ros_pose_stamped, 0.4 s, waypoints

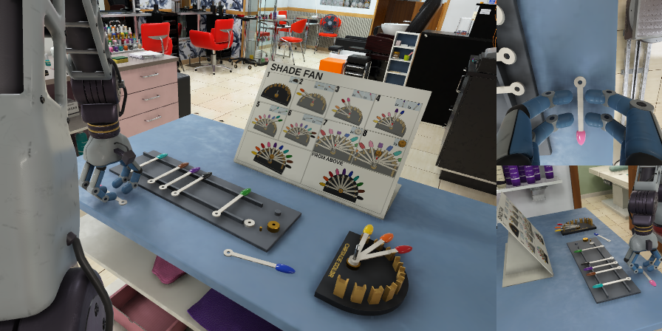R 639 351 9, 0 0 -100, -100 7 0, 15, tips 18 -16 130, 18 16 130, -18 15 129, -18 -16 130. Base. Camera 267 -215 437, 76 45 -48, 54 -84 6
pose: {position: {x: 0.6385, y: 0.3508, z: 0.0092}, orientation: {x: -0.680, y: 0.733, z: -0.001, w: 0.000}}
gripper: {position: 0.0154}
thumb: {thumb_x: 0.0184, thumb_y: -0.0157, thumb_z: 0.1297}
index: {index_x: 0.0184, index_y: 0.0156, index_z: 0.1295}
middle: {middle_x: -0.0184, middle_y: 0.0153, middle_z: 0.1295}
ring: {ring_x: -0.0184, ring_y: -0.0158, ring_z: 0.1298}
base: {forward: 0.0000, left: 0.0000, turn_left: 0.000}

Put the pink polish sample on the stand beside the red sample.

pose: {position: {x: 0.6375, y: 0.3512, z: -0.0030}, orientation: {x: -0.678, y: 0.735, z: -0.001, w: 0.001}}
gripper: {position: 0.0123}
thumb: {thumb_x: 0.0184, thumb_y: -0.0150, thumb_z: 0.1307}
index: {index_x: 0.0184, index_y: 0.0150, index_z: 0.1310}
middle: {middle_x: -0.0184, middle_y: 0.0147, middle_z: 0.1310}
ring: {ring_x: -0.0184, ring_y: -0.0148, ring_z: 0.1304}
